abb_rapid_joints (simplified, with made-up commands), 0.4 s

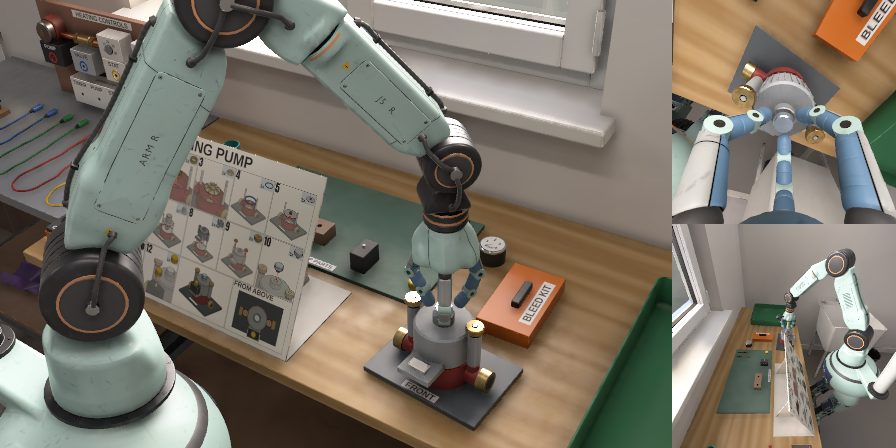R joints 41 22 114 8 39 45, 325 -288 143, 0 0 -100, -2 -100 0, 33, tips 0 -24 146, 21 13 147, -22 13 147. Torso joints 280. Base. Camera -443 -704 936, 63 50 -59, 57 -82 -7
MoveAbsJ [40.6,21.7,113.8,8.1,38.9,44.7], v10, fine, tool0;
g_MoveTo 33.3;
Set_thumb [0.0,-24.4,146.5];
Set_index [21.0,12.5,146.5];
Set_middle [-21.7,12.7,146.8];
Set_torso [280.0];
Set_base [0.0,0.0,0.0];

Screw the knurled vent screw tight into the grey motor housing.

MoveAbsJ [40.6,21.7,113.7,8.1,39.1,-5.6], v10, fine, tool0;
Set_thumb [0.0,-24.3,146.5];
Set_index [20.8,12.5,146.6];
Set_middle [-21.8,12.8,146.8];
Set_base [0.1,0.1,0.0];
